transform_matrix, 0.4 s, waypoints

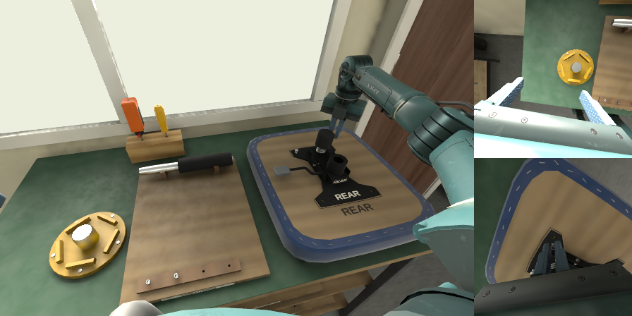R 532 -552 132, 0 -1 -100, -84 -54 1, 9. L 474 291 278, 29 8 -95, -29 -94 -17, 110. Base. Head -23 42. Camera 107 -33 551, 69 -29 -66, -39 -92 0
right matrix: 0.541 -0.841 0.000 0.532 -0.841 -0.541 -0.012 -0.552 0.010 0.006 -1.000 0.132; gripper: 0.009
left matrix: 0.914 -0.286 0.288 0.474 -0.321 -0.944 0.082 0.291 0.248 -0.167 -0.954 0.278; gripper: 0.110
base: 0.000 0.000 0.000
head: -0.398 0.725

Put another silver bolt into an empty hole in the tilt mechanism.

right matrix: 0.538 -0.843 0.000 0.533 -0.843 -0.538 -0.009 -0.552 0.008 0.005 -1.000 0.108; gripper: 0.000
left matrix: 0.913 -0.287 0.290 0.474 -0.322 -0.943 0.082 0.291 0.250 -0.168 -0.954 0.278
